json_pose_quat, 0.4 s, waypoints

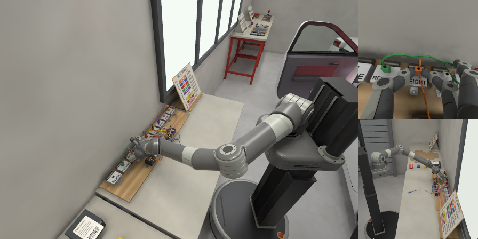R 854 -57 82, 69 -36 -63, -37 -92 12, 13, tips 0 -20 176, 30 94 177, 0 16 178, -30 94 176. Base. Camera 528 639 951, 4 -76 -65, -100 -4 -1
{"arm": {"position": [0.854, -0.057, 0.082], "rotation": [0.135, 0.892, -0.144, 0.406], "gripper": 0.013, "thumb": [0.000, -0.020, 0.176], "index": [0.030, 0.094, 0.177], "middle": [0.000, 0.016, 0.178], "ring": [-0.030, 0.094, 0.176]}, "base": [0.000, 0.000, 0.000]}

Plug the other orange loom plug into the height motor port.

{"arm": {"position": [0.852, -0.054, 0.092], "rotation": [0.135, 0.892, -0.145, 0.407], "gripper": 0.001, "thumb": [0.000, -0.013, 0.174], "middle": [0.000, 0.007, 0.174], "ring": [-0.030, 0.094, 0.177]}}
